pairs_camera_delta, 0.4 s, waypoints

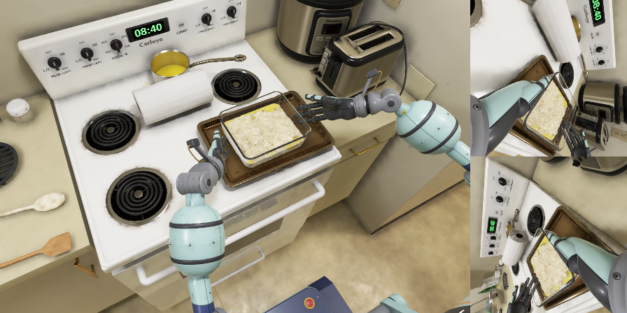R 200 -123 900, -94 28 -18, -22 -12 97, 28, tips 56 104 75, 27 141 100, 5 153 102, -17 145 97. L 24 -48 851, 82 -46 33, 40 5 -92, 28, tips 55 -104 74, 26 -141 100, 5 -153 102, -17 -145 97. Camera 821, 2 -55 -84

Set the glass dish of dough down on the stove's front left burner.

R: position x=-21 y=+12 z=-8 rotation rx=+0.1 ry=+0.0 rz=+0.1 grip=-1 thumb thumb_x=+0 thumb_y=+0 thumb_z=+0 index index_x=+0 index_y=+3 index_z=-3 middle middle_x=+0 middle_y=+0 middle_z=-1 ring ring_x=+0 ring_y=+0 ring_z=+0 | L: position x=+24 y=-8 z=+6 rotation rx=+0.0 ry=-0.1 rz=-0.1 grip=-1 thumb thumb_x=+0 thumb_y=+0 thumb_z=+0 index index_x=+0 index_y=-2 index_z=-3 middle middle_x=+0 middle_y=+0 middle_z=+0 ring ring_x=+0 ring_y=+0 ring_z=+0
